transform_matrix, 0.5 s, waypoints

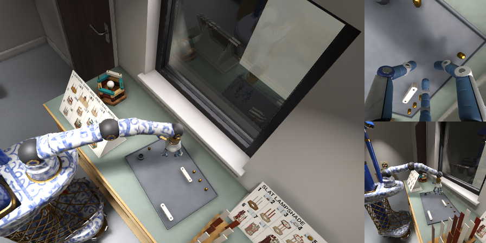R 618 -315 68, 1 0 -100, 98 -18 1, 43, tips 0 -30 147, 25 15 146, -25 15 146. Base. Camera 55 -689 1423, 47 30 -83, 71 -69 15
matrix: 0.182 0.983 0.006 0.618 0.983 -0.182 -0.001 -0.315 0.000 0.006 -1.000 0.068; gripper: 0.043; thumb: 0.000 -0.030 0.147; index: 0.025 0.015 0.146; middle: -0.025 0.015 0.146
base: 0.000 0.000 0.000

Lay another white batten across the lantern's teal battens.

matrix: 0.182 0.983 0.005 0.618 0.983 -0.182 -0.001 -0.315 0.000 0.005 -1.000 0.068; gripper: 0.044; thumb: 0.000 -0.029 0.146; index: 0.025 0.016 0.146; middle: -0.026 0.016 0.146
base: -0.002 -0.105 0.000
